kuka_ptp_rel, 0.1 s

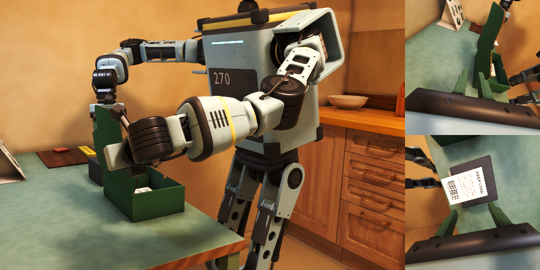R joints 103 53 -111 107 90 -65 -37, 432 -256 938, 1 13 -99, 100 0 1, 70. L joints 72 35 -61 45 131 -85 -90, 566 231 979, -6 -90 -43, -100 2 9, 22. Torso joints 505. Base. Camera 849 1014 1205, -53 -83 -19, -84 54 2

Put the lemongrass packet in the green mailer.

R: PTP_REL {A1 -0.09, A2 2.31, A3 -0.42, A4 -0.94, A5 0.03, A6 -0.25, A7 -3.02}
L: PTP_REL {A1 -0.06, A2 -0.09, A3 -0.02, A4 -0.22, A5 0.00, A6 -0.07, A7 -0.11}
